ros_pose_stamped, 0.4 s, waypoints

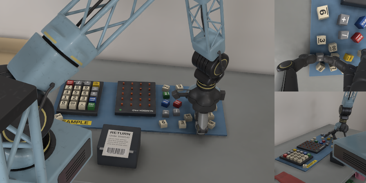R 657 -251 20, 12 6 -99, 91 39 14, 17, tips 0 -22 158, 30 125 157, 0 18 161, -30 125 157. Camera -520 -524 998, 75 32 -58, 41 -91 3
pose: {position: {x: 0.6568, y: -0.2511, z: 0.0203}, orientation: {x: 0.547, y: 0.834, z: 0.058, w: 0.036}}
gripper: {position: 0.0172}
thumb: {thumb_x: 0.0000, thumb_y: -0.0224, thumb_z: 0.1583}
index: {index_x: 0.0303, index_y: 0.1247, index_z: 0.1568}
middle: {middle_x: 0.0000, middle_y: 0.0181, middle_z: 0.1609}
ring: {ring_x: -0.0303, ring_y: 0.1247, ring_z: 0.1568}

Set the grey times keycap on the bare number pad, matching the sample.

pose: {position: {x: 0.6564, y: -0.2434, z: 0.0334}, orientation: {x: 0.569, y: 0.820, z: 0.057, w: 0.037}}
gripper: {position: 0.0009}
thumb: {thumb_x: 0.0000, thumb_y: -0.0155, thumb_z: 0.1544}
index: {index_x: 0.0303, index_y: 0.1124, index_z: 0.1665}
middle: {middle_x: 0.0000, middle_y: 0.0059, middle_z: 0.1541}
ring: {ring_x: -0.0303, ring_y: 0.1124, ring_z: 0.1665}
